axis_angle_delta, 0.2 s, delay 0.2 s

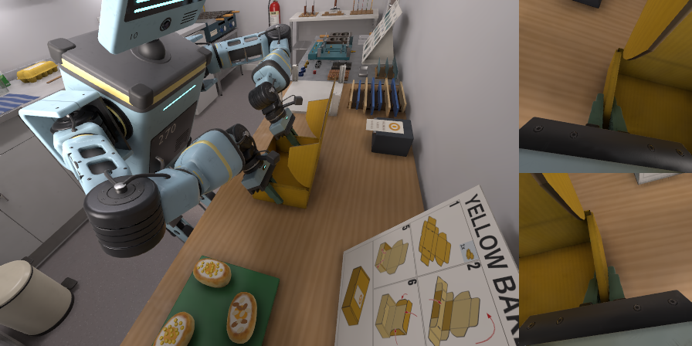R 501 -119 26, 55 -1 -84, 1 -100 2, 11. L 503 121 41, 56 1 -83, 2 -100 0, 9. Base. Camera 645 -554 533, -31 68 -67, 94 33 -9

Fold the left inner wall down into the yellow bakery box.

right position: 0.3 -0.1 -1.4; rotation: -0.28 -0.96 -0.07 1.6; gripper: 1.1
left position: 0.0 0.2 -2.3; rotation: 0.81 0.08 0.58 3.6; gripper: 0.8
base: 0.0 0.0 0.0
